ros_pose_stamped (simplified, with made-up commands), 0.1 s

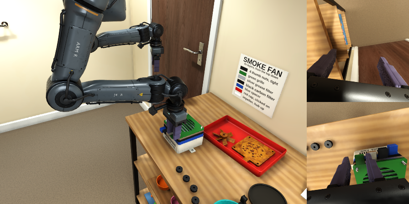R 247 -198 912, 1 0 -100, -35 93 0, 36. L 240 314 991, 0 0 -100, 0 100 0, 94. Base. Camera 89 -836 1482, 10 84 -54, 99 -12 0
right_pose: {position: {x: 0.2473, y: -0.1979, z: 0.9125}, orientation: {x: -0.180, y: 0.984, z: -0.001, w: 0.004}}
right_gripper: {position: 0.0358}
left_pose: {position: {x: 0.2400, y: 0.3143, z: 0.9910}, orientation: {x: 0.000, y: -1.000, z: 0.000, w: 0.000}}
left_gripper: {position: 0.0940}
base: {forward: 0.0000, left: 0.0000, turn_left: 0.000}

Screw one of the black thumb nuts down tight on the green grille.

right_pose: {position: {x: 0.2519, y: -0.2301, z: 0.9137}, orientation: {x: -0.228, y: 0.974, z: -0.001, w: 0.004}}
base: {forward: 0.0000, left: 0.0002, turn_left: 0.000}
